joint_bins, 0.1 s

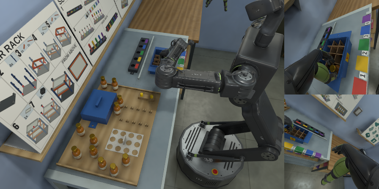R joints 47 100 -1 124 103 -92 33, 314 -373 1167, 0 0 -100, 100 0 0, 96, tips 15 -12 123, 21 106 124, 4 106 125, -13 107 122, -28 104 102. L joints 89 23 -96 108 57 -67 63, 462 -26 911, -3 3 -100, -87 50 4, 32, tips 15 -23 124, 24 -70 126, 6 -70 126, -10 -41 62, -22 -40 57. Torso joints 388. Base. Camera 112 956 1778, 32 -58 -75, -88 -48 0

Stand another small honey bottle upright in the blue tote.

128 128 128 128 128 128 128 255 128 128 128 128 128 128 128 128 128 128 128 128 128 128 128 132 129 132 128 135 124 125 111 128 127 128 128 128 128 128 128 128 128 128 128 128 128 128 128 128 128 128
